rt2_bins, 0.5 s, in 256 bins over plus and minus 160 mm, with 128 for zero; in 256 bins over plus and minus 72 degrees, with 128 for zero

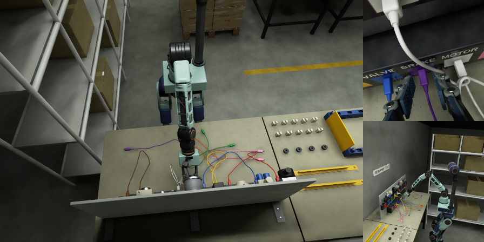R 692 -1 72, 59 1 -80, 1 -100 0, 34. Base. Camera 993 -42 1164, -53 2 -85, 9 100 -3

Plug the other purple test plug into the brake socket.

0 100 128 162 128 128 128 192 128 128 128
